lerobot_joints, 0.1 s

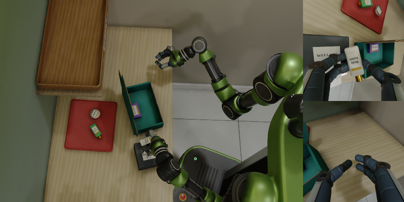R joints 33 3 115 59 -98 58, 560 -358 972, 74 0 -67, 0 -100 0, 6, tips 0 -11 145, 12 12 147, -12 12 147. L joints -10 -15 134 44 -63 126, 459 55 975, 44 -29 -85, 40 -78 48, 30, tips 0 26 145, 12 -24 146, -12 -16 147. Torso joints 627. Base. Camera 389 442 2468, 8 -36 -93, -93 -35 6
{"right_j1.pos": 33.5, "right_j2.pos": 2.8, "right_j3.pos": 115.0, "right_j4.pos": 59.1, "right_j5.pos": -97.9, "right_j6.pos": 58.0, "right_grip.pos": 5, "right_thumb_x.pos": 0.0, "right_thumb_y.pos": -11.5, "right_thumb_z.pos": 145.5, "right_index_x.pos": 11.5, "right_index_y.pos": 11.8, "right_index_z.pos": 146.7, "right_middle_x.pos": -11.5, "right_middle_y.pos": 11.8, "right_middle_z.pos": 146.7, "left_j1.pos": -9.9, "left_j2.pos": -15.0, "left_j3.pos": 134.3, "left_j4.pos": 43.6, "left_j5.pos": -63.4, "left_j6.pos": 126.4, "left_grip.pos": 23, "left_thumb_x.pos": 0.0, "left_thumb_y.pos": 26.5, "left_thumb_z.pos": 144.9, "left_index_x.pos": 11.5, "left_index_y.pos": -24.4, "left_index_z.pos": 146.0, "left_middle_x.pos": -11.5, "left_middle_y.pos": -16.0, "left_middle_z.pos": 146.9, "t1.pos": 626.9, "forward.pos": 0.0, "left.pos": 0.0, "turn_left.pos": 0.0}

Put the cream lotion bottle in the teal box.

{"right_j1.pos": 33.5, "right_j2.pos": 2.9, "right_j3.pos": 114.9, "right_j4.pos": 59.1, "right_j5.pos": -97.8, "right_j6.pos": 58.0, "right_grip.pos": 0, "right_thumb_x.pos": 0.0, "right_thumb_y.pos": -6.5, "right_thumb_z.pos": 145.5, "right_index_x.pos": 11.5, "right_index_y.pos": 6.8, "right_index_z.pos": 146.7, "right_middle_x.pos": -11.5, "right_middle_y.pos": 6.8, "right_middle_z.pos": 146.7, "left_j1.pos": -23.8, "left_j2.pos": -9.8, "left_j3.pos": 129.5, "left_j4.pos": 31.0, "left_j5.pos": -57.5, "left_j6.pos": 138.0, "left_grip.pos": 12, "left_thumb_x.pos": 0.0, "left_thumb_y.pos": 14.8, "left_thumb_z.pos": 141.6, "left_index_x.pos": 11.5, "left_index_y.pos": -16.7, "left_index_z.pos": 144.1, "left_middle_x.pos": -11.5, "left_middle_y.pos": -3.1, "left_middle_z.pos": 141.9, "t1.pos": 626.9, "forward.pos": 0.0, "left.pos": 0.0, "turn_left.pos": 0.0}
